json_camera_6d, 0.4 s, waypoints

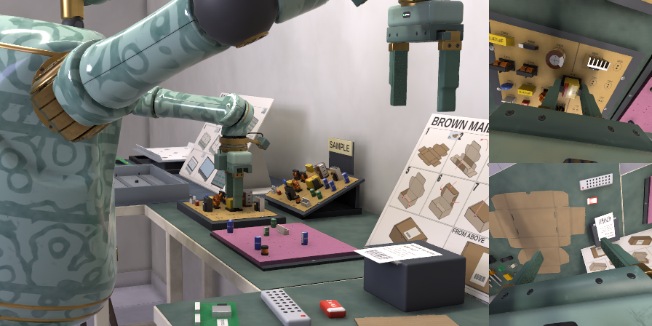R 227 -82 935, 0 99 14, -28 -14 95, 110. L -25 90 1715, -1 99 14, 37 13 -92, 36. Base. Camera 374, 0 -99 -14
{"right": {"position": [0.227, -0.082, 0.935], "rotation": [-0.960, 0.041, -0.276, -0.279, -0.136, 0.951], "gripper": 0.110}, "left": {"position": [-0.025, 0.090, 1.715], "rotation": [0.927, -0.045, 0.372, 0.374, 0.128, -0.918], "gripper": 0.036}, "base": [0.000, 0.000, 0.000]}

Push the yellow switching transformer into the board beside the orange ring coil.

{"right": {"position": [0.228, -0.082, 0.936], "rotation": [-0.960, 0.040, -0.276, -0.279, -0.136, 0.951], "gripper": 0.110}, "left": {"position": [-0.025, 0.090, 1.715], "rotation": [0.927, -0.055, 0.371, 0.375, 0.136, -0.917], "gripper": 0.051}, "base": [0.000, 0.000, 0.000]}
